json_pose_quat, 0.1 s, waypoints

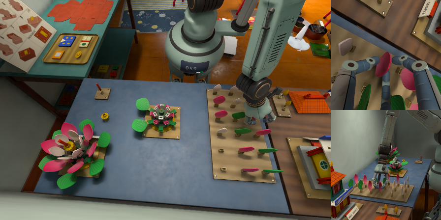R 358 265 59, 0 50 -87, 100 0 0, 30, tips 0 -23 146, 20 11 146, -20 12 146. Base. Camera 687 -99 652, -50 -5 -86, -7 100 -1
{"arm": {"position": [0.358, 0.265, 0.059], "rotation": [0.183, -0.683, -0.684, -0.181], "gripper": 0.030, "thumb": [0.000, -0.023, 0.146], "index": [0.020, 0.011, 0.146], "middle": [-0.020, 0.012, 0.146]}, "base": [0.000, 0.000, 0.000]}

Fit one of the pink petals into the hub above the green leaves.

{"arm": {"position": [0.358, 0.265, 0.061], "rotation": [0.183, -0.683, -0.683, -0.181], "gripper": 0.023, "thumb": [0.000, -0.019, 0.146], "index": [0.016, 0.009, 0.146], "middle": [-0.017, 0.010, 0.146]}, "base": [0.000, 0.000, 0.001]}
